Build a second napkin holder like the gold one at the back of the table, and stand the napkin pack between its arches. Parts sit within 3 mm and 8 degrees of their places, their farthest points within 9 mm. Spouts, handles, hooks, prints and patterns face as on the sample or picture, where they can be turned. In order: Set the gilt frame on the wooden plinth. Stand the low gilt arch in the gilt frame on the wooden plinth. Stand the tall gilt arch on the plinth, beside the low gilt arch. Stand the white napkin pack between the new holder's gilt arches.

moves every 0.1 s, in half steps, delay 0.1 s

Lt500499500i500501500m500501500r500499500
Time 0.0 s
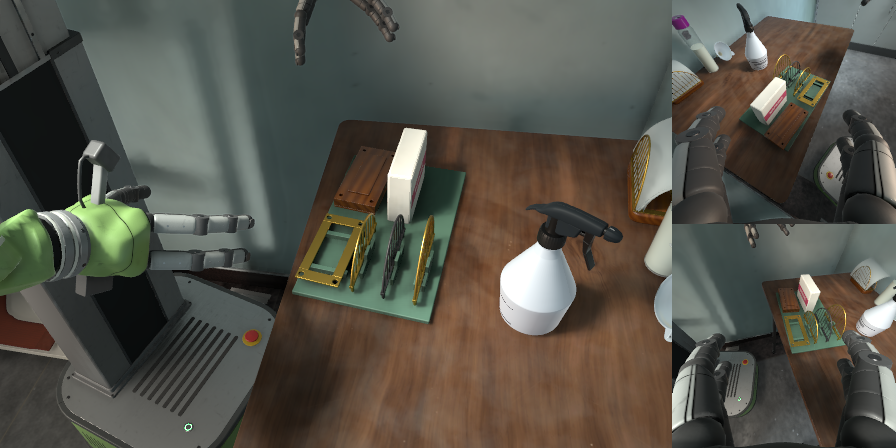C546 R453612364544556570588490453126t518426647i518574647m482574647r482426647e383566384 L497613462525561425404508474126t518574647i518426647m482426647r482574647e416576469

L509508498t500494500i500506500m500506500r500494500
L524522497502502499500t500488500i500512500m500512500r500488500
R498498501 L535534496504502499500t500489500i500511500m500511500r500489500
L541542496504502499500t500491500i500511500m500511500r500489500
R499500502 L543544494504502499500t500494500i500511500m500511500r500489500
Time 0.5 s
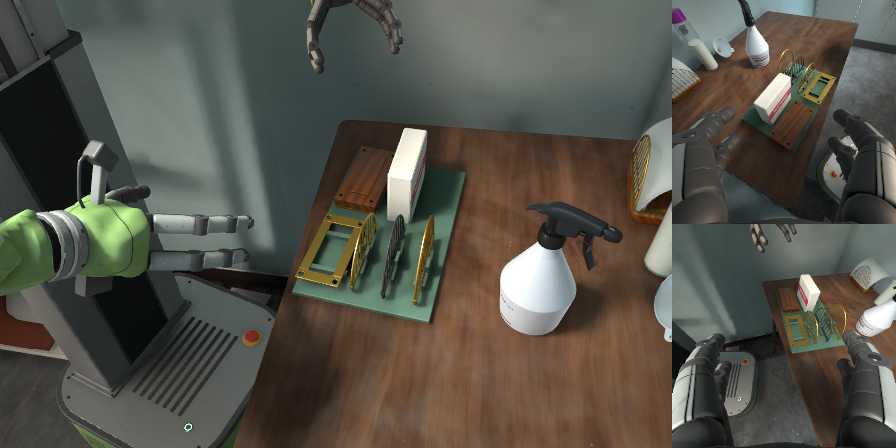C546 R453612364544556570588490453126t518426647i518574647m482574647r482426647e383566384 L503618461524562426403508475107t518562647i518438647m482438647r482562647e419578471

L543542490505502497500t500495500i500511500m500511500r500489500
L537542482509502498500t500495500i500511500m500511500r500489500
L529540471511504497500t500493500i500511500m500511500r500489500
L517532457514508496500t500492500i500511500m500511500r500489500
L503522447518510495500t500492500i500512500m500512500r500488500
